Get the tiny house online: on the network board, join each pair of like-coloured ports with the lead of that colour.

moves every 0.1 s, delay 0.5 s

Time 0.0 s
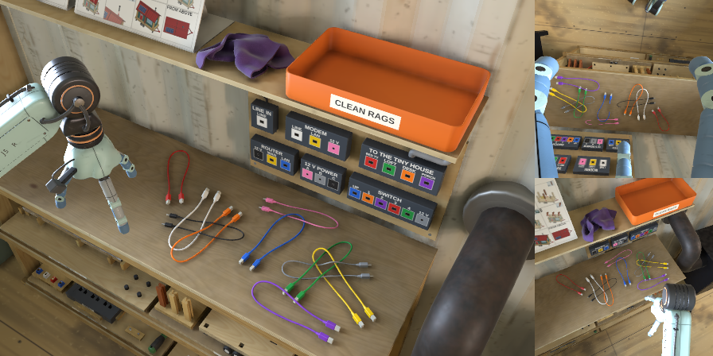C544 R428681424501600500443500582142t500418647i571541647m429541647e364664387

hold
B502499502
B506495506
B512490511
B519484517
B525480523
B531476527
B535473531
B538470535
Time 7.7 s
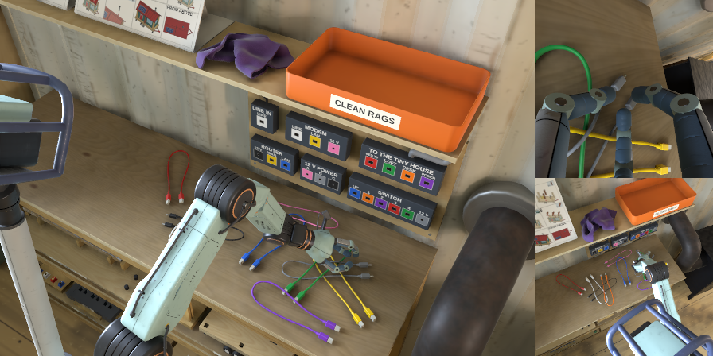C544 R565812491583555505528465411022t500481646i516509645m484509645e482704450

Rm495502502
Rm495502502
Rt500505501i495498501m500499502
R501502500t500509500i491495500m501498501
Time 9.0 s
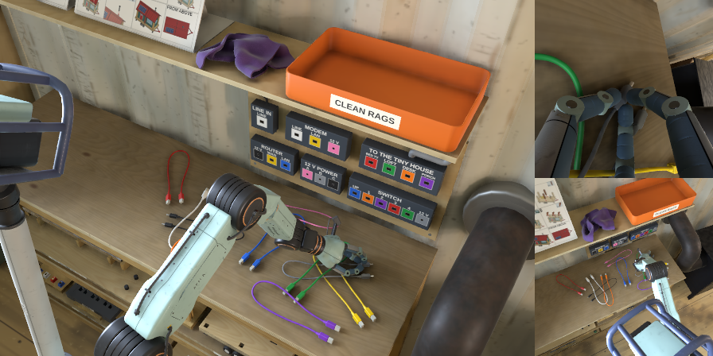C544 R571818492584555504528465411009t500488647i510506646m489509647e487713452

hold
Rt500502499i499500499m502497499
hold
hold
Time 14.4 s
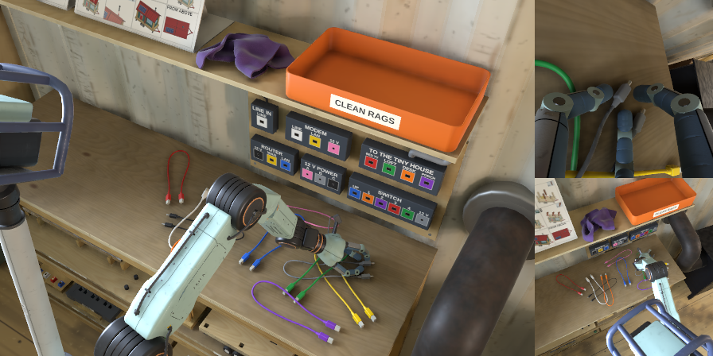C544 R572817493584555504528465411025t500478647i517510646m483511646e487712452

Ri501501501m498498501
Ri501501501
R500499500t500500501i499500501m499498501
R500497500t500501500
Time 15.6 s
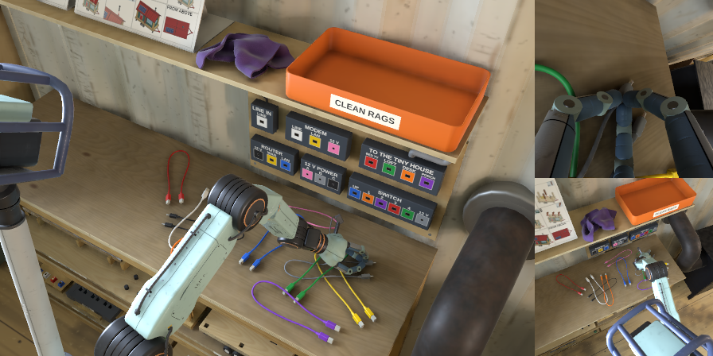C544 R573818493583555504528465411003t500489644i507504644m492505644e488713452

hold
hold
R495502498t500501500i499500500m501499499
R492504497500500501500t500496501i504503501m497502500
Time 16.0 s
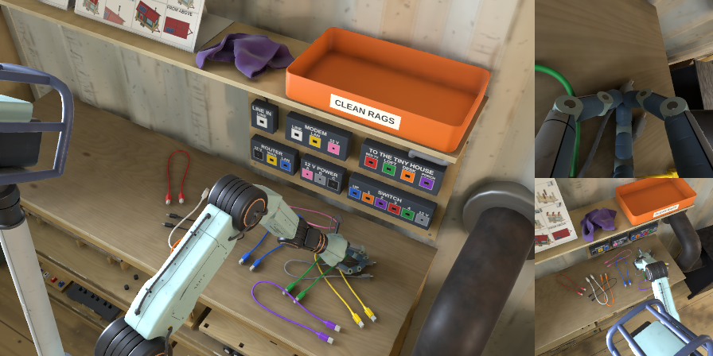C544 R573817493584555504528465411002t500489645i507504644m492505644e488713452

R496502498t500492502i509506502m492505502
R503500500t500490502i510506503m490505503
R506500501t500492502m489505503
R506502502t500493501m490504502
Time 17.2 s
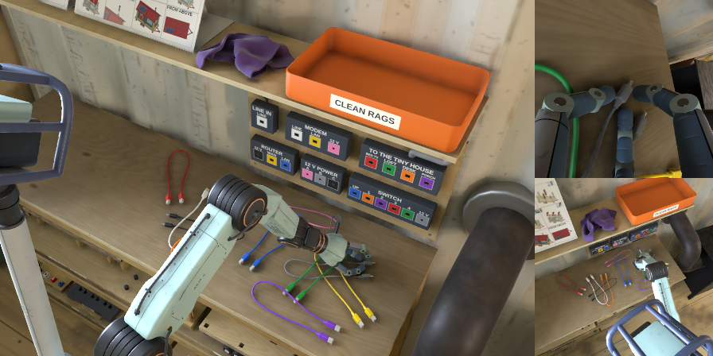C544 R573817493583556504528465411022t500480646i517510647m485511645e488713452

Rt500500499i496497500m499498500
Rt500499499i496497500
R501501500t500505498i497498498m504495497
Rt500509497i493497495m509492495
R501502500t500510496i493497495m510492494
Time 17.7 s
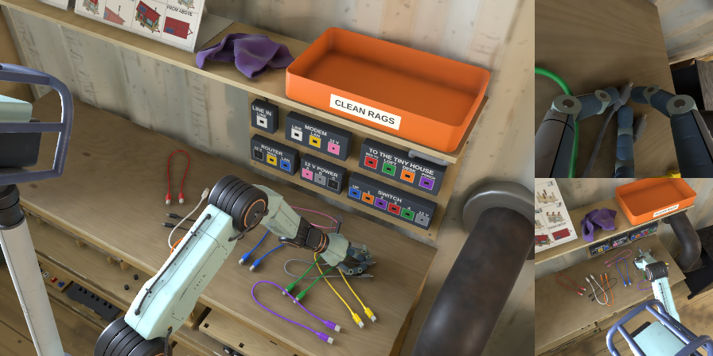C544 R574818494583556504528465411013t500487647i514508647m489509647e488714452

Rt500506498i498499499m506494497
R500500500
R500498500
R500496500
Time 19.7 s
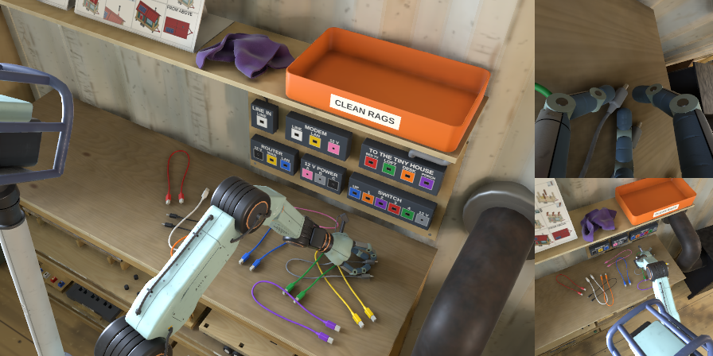C544 R577817494583555504528465411023t500480647i517510646m484510646e489715451

R500501500t500506500i495497500m502497501
R498502501m507495501
R496502501t500506500
R497502501t500506500i495497500m504496500
R499502501t500503499i498498499m502498499
Rt500506497i494496497m506495496
R500502500t500508495i491494494m511491492
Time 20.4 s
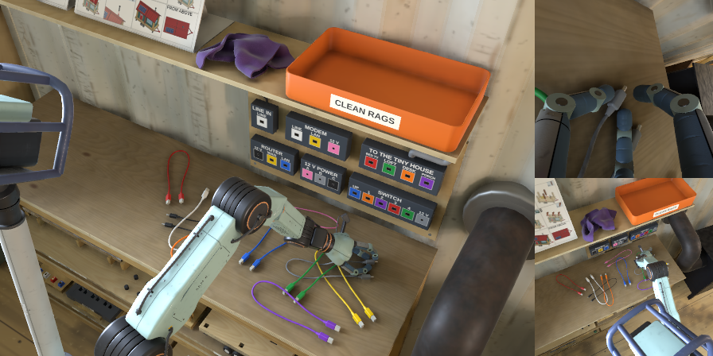C544 R578817494584555504528465411023t500480647i517510647m484510646e490715451

R500502500t500512494i488493493m514489491
Rt500511495i491495495m513489492
R500498500
R500496500
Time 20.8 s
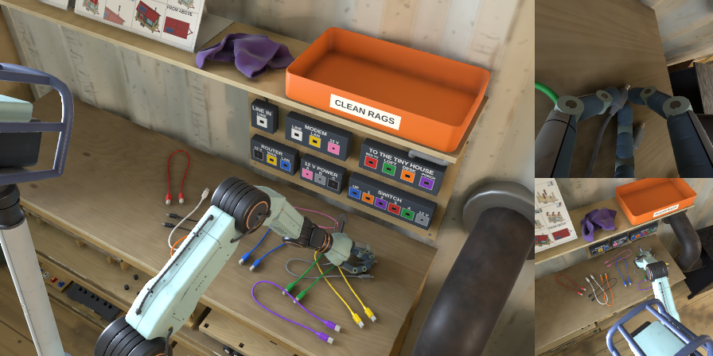C544 R577818494584555504528465411011t500486648i511507647m489509648e489715452

Rt500509496i496498498m510490493
Rt500508497i498499500m508491495
R500499500
Ri498499499
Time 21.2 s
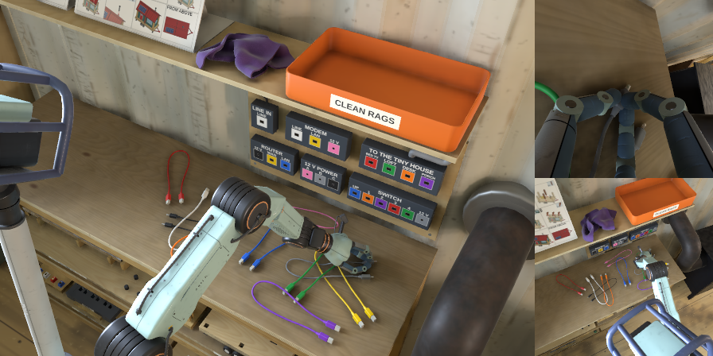C544 R577818494584555505528465411004t500488646i504502643m491509646e489715452

Rm509491494
hold
R501495499
R503486498
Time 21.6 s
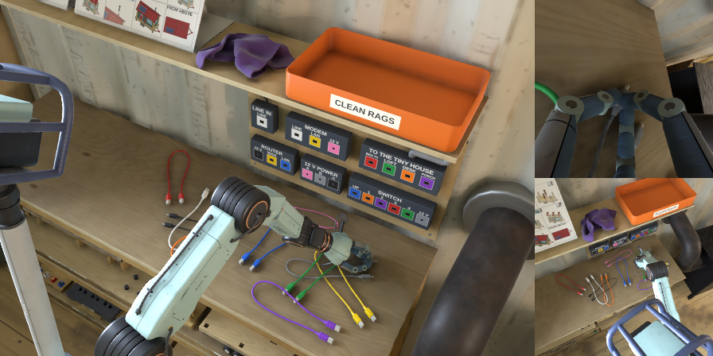C544 R577817494584555504528465411003t500488647i504502643m491509647e489715452

R504481497503502501500
R505481496509506504500
R506484496514510506500
R505489497517512507500
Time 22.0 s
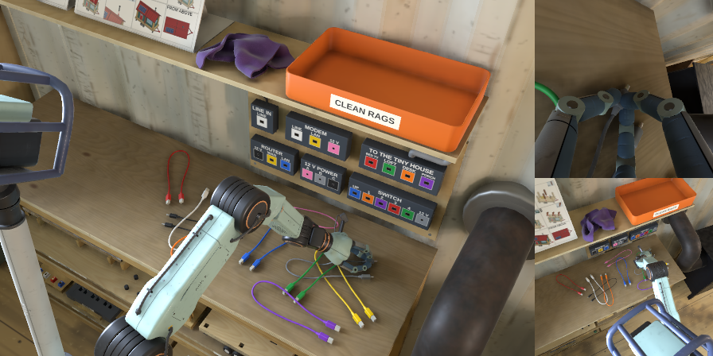C544 R577817494584555504528465411004t500488647i504502643m491509647e489714452

R504492498519513508500
R503493497520514509500
R503493497520514509500
R503494498519514508500
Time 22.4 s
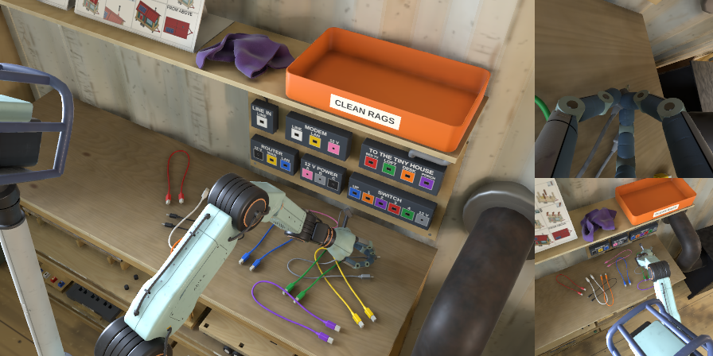C544 R578810493582557505525471408004t500488647i504502643m491509647e488709449

R503494498519514508500
R503495498520513508500
R503495497520514508500
R503495497520514508500
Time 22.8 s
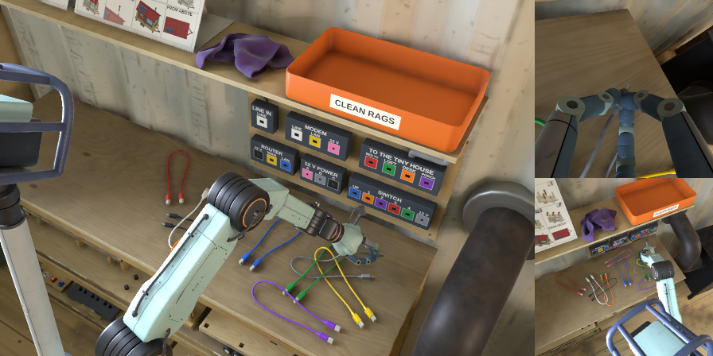C544 R580806492576565506508500400004t500488647i504502643m491509647e489705444

R503495498519514507500
R503496497519514507500
R502496498520514507500
R502496498520514508500
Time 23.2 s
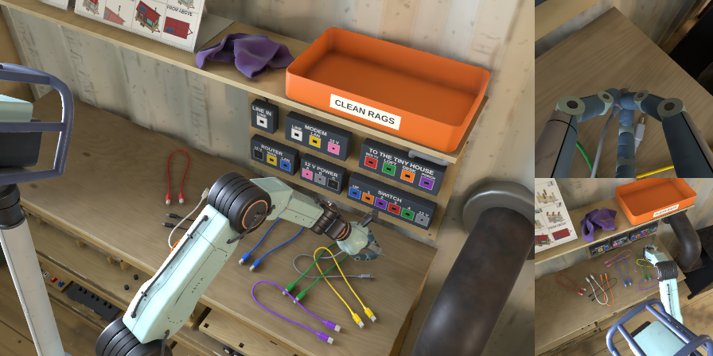C544 R581804491569571512486529406004t500488647i504502643m491509647e489701441

R503496497519514508500
R503496497519514508500
R503497497519514508500
R502497497519514508500
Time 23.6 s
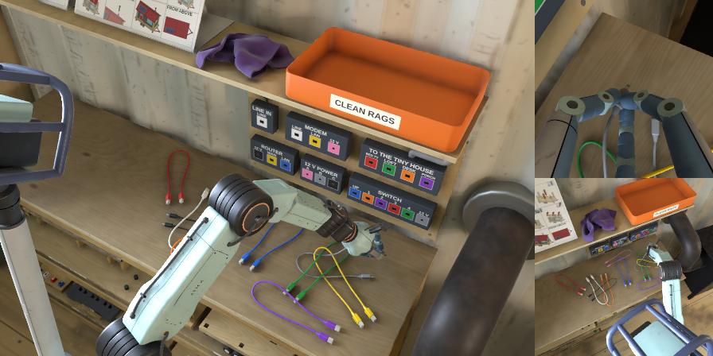C544 R582802490564574519462552424004t500488647i504502643m491509647e490699437

R502497497519515509500
R503496498519514509500
R503497498518514509500
R503497497518514510500
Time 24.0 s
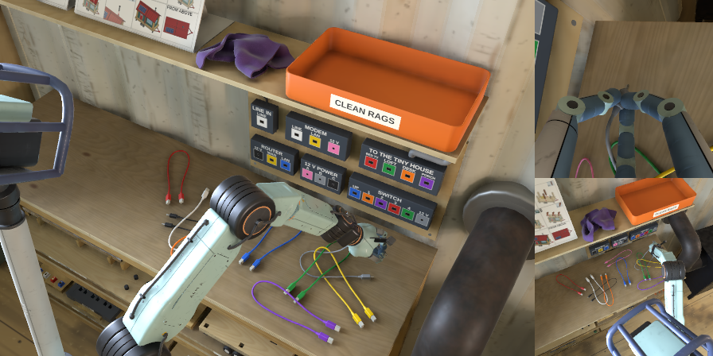C544 R583800489560575528442565452004t500488647i504502643m491509647e492697433

R502497498518513511500
R503497497518513512500
R503497497519514512500
R503497498519514511500
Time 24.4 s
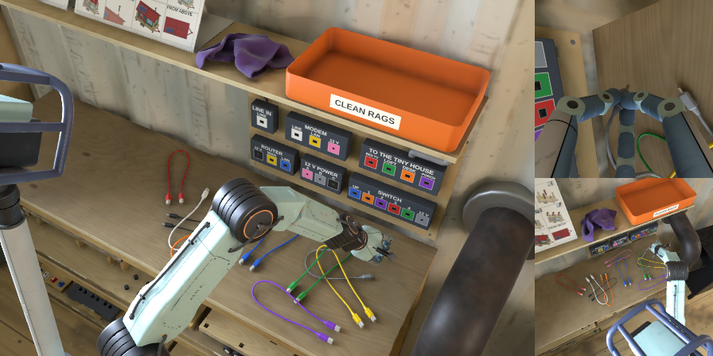C544 R584798488558573537426566486004t500488647i504502643m491509647e493696430

R502497498514511508500
R501499499507505504500
hold
hold
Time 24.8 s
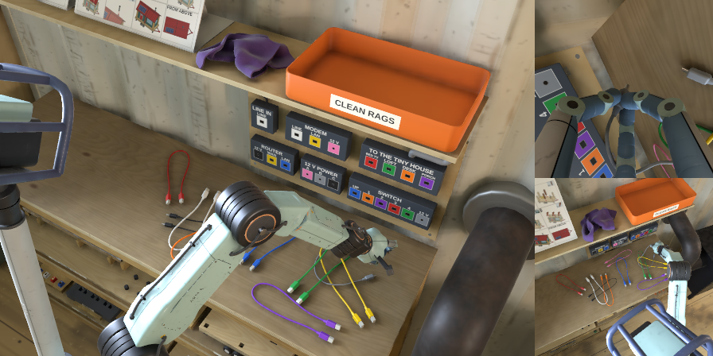C544 R585797487554571545417552519004t500488647i504502643m491509647e494696428

hold
R501498499508506505500
R502497498515511509500
R503497498518513511500
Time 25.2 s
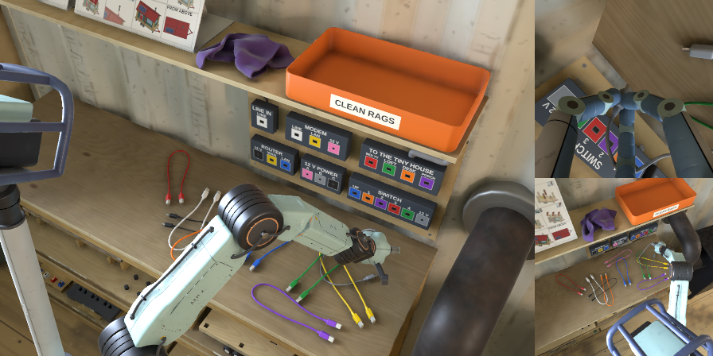C544 R586796487553567551416536540004t500488647i504502643m491509647e496696426

R503498498519514511500
R503498498519514510500
R504497498519513510500
R504497498519513510500
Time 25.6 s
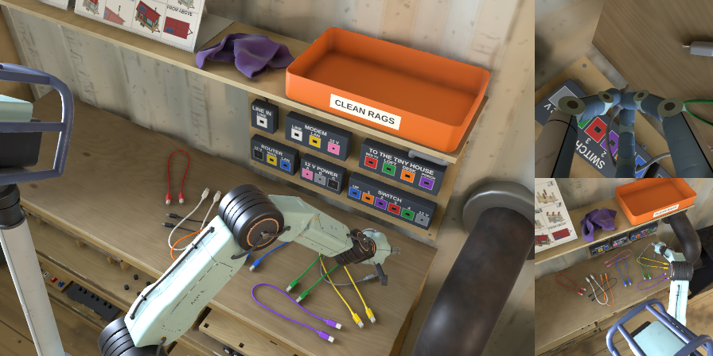C544 R586795487553566553416531545004t500488647i504502643m491509647e496696425

R503498498519513510500
R503497499520513509500
R504497499520513509500
R504498498519513509500
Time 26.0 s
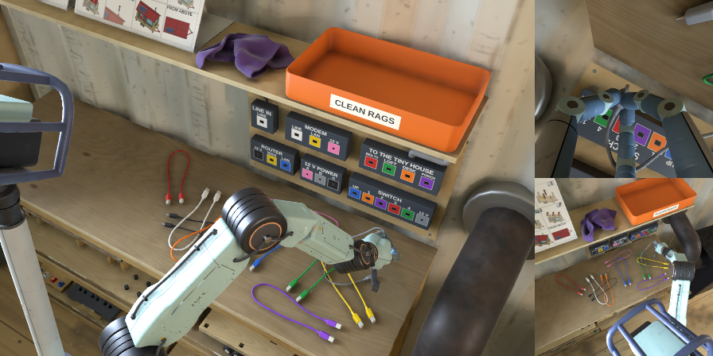C544 R588794486554559560425502566004t500488647i504502643m491509647e497696424

R504497499519513508500
R504497500520513508500
R504497500521513508500
R505497500521513507500
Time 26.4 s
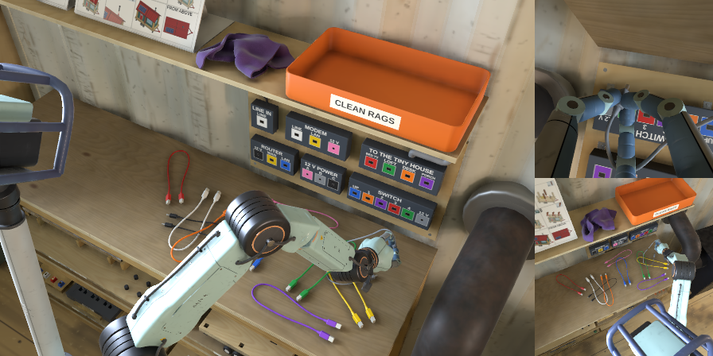C544 R589792486558549565441471575004t500488647i504502643m491509647e499698423

R506497501521513506500
R506498502521512506500
R506498502521512505500
R507497504522512504500
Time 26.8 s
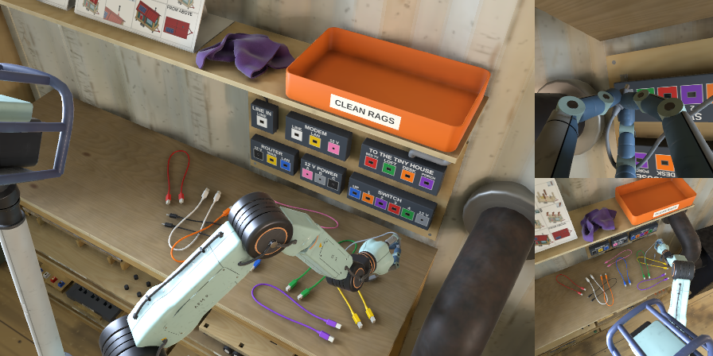C544 R591791485565538565462442572004t500488647i504502643m491509647e500700424

R508497506522511503500
R511497509519509502500
R512498513514507501500
R512498515507504501500
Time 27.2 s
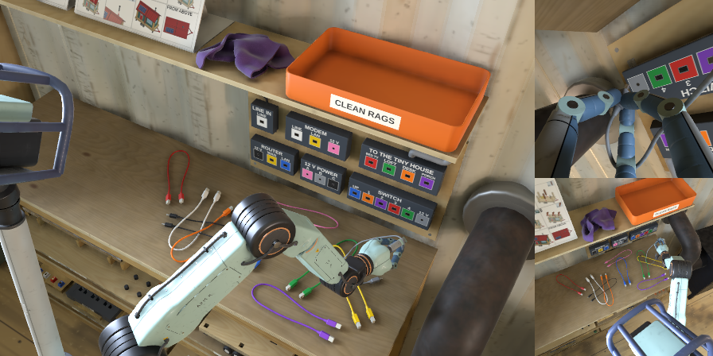C544 R594789485574525562482418554004t500488647i504502643m491509647e502703427

R511498515502501500500
R506499509t500509495i496498497m511489493
R502500503t500510495i495497497m512489493
Ri496498497m511489493
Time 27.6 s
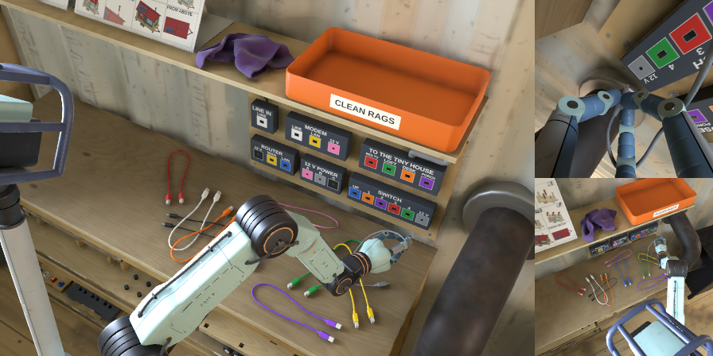C544 R598788488583510555493404528004t500488647i504502643m491509647e503709432

Rt500508496i498499499m509491494
hold
hold
hold
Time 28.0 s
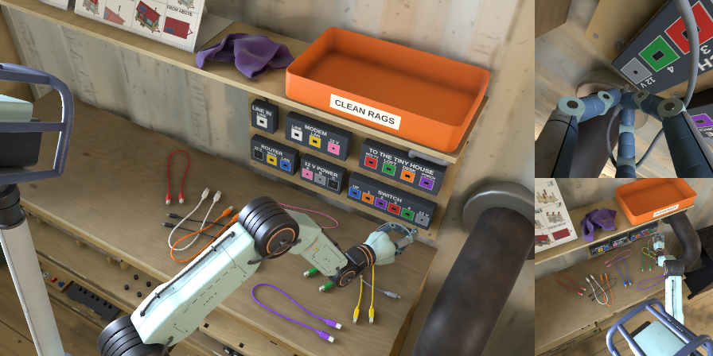C544 R602787493584507553494403522003t500488647i504502643m491509647e504714435

R505500510502497499500
R509501518504494498500
R508502514503495499500
R504500506
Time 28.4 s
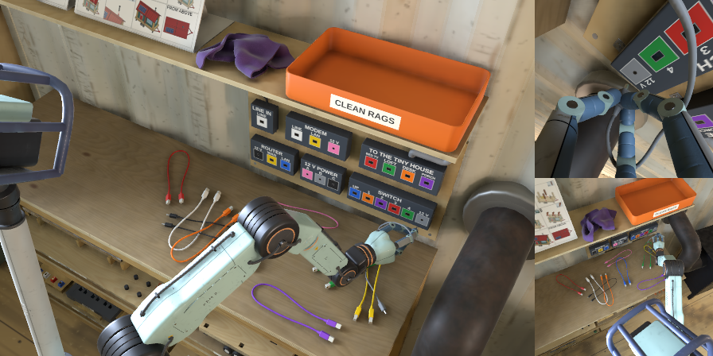C544 R603787494584507553494403522003t500488647i504502643m492510647e504714435

R502498502
hold
R502500501
R502500501
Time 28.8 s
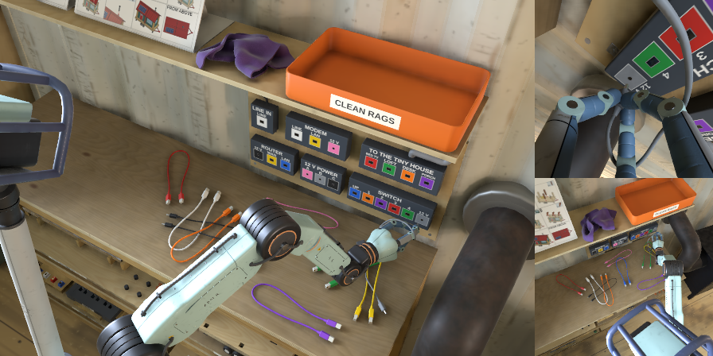C544 R604787498582504557492402519003t500488647i504502643m492510647e506717435

R502500501
hold
R501499501
hold
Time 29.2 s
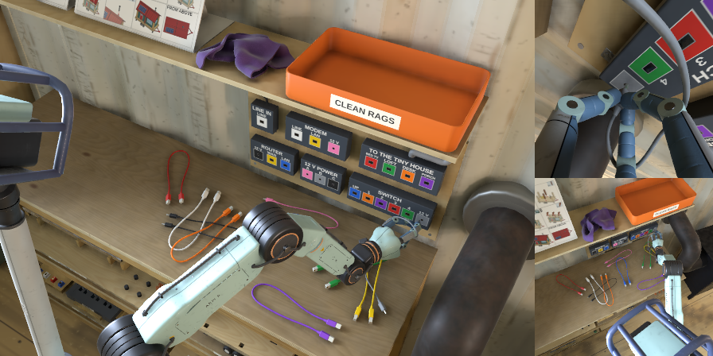C544 R606787499581504558492402518003t500488647i504502643m492510647e506718435

R500500501
R500500501
R500500501
hold
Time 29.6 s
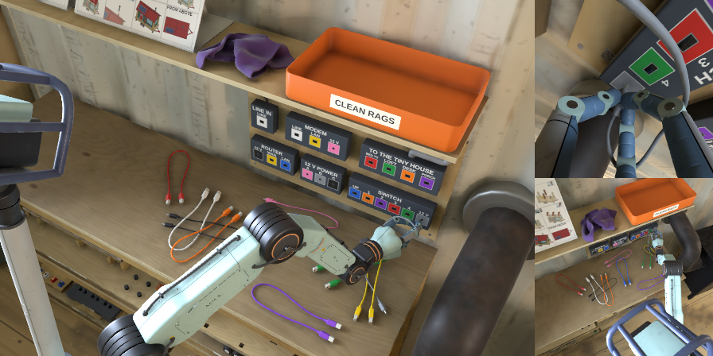C544 R606787500581504558492402518003t500488647i504502643m492510647e506719435

hold
R501501502
R501501503t500509496i497499499m509490494
R501500505500501500500i496498498m510489493
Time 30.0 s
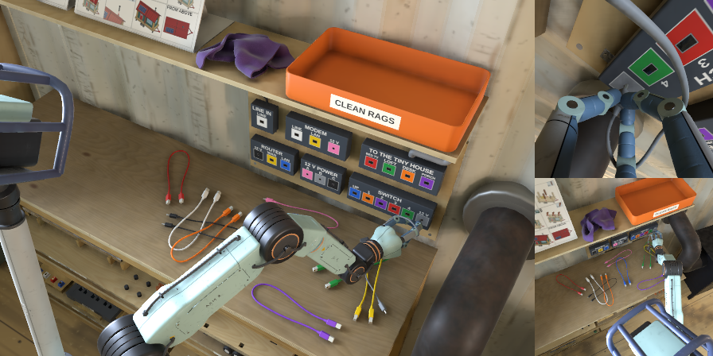C544 R607786500581504558492402518003t500488647i504502643m492510647e506719436

R502500506t500510495i495497497m512489492
Rt500511494i494497496m513488491
R503501504t500512494i493497496m514488491
hold
